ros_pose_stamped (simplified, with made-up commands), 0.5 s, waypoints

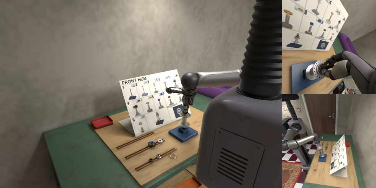R 394 -357 155, -1 1 -100, 44 -90 -1, 11, tips 13 28 105, 20 51 106, 5 50 105, -8 34 51. Base. Camera -15 343 549, 67 -65 -37, -70 -72 -1
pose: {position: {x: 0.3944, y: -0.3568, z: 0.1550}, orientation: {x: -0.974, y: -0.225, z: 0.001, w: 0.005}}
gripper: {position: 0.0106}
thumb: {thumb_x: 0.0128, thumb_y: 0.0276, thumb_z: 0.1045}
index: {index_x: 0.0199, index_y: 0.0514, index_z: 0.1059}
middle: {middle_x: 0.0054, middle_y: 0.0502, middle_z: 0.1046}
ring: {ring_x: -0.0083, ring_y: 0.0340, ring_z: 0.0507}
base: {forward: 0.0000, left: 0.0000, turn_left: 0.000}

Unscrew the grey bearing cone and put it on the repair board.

pose: {position: {x: 0.3950, y: -0.3555, z: 0.1542}, orientation: {x: -0.666, y: -0.746, z: 0.002, w: 0.001}}
gripper: {position: 0.0000}
thumb: {thumb_x: 0.0142, thumb_y: 0.0401, thumb_z: 0.1002}
index: {index_x: 0.0183, index_y: 0.0424, index_z: 0.1028}
middle: {middle_x: 0.0049, middle_y: 0.0446, middle_z: 0.1023}
ring: {ring_x: -0.0083, ring_y: 0.0351, ring_z: 0.0477}
base: {forward: 0.0001, left: 0.0002, turn_left: 0.001}
